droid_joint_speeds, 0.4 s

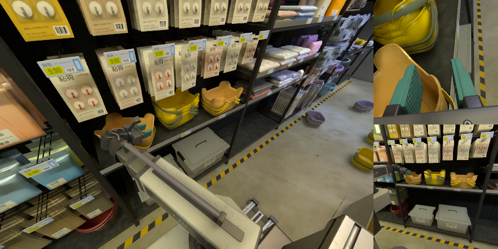R joints -19 47 50 -68 -91 103, 573 -1 1115, 29 -88 -37, -95 -22 -20, 39. Torso joints 713. Base. Head -34 41. Camera 25 122 1602, 62 -43 -65, -56 -83 0

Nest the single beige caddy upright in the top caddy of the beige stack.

[-0.01, 0.006, 0.006, 0.01, -0.01, -0.01, 0.47, 0.000, 0.000, 0.000, 0.000, 0.00, 0.00]
